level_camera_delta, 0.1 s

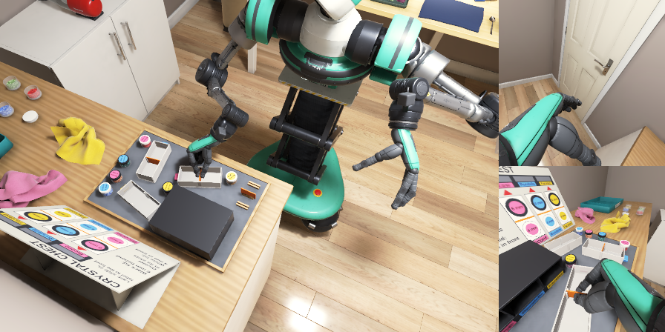R -159 931 551, -6 81 -58, -98 4 17, 0, tips 15 37 125, 17 51 125, 6 44 64, -10 42 58, -22 41 52. L 288 682 372, -63 65 -42, -66 -17 73, 96, tips 15 12 123, 21 -106 124, 4 -106 125, -13 -107 122, -28 -104 102. Base. Camera 976, 0 85 53, 100 0 0

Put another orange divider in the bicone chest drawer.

R500502500500500500500t500498500i500502501m500500500r500499500l501499501 L499500500 B500500500
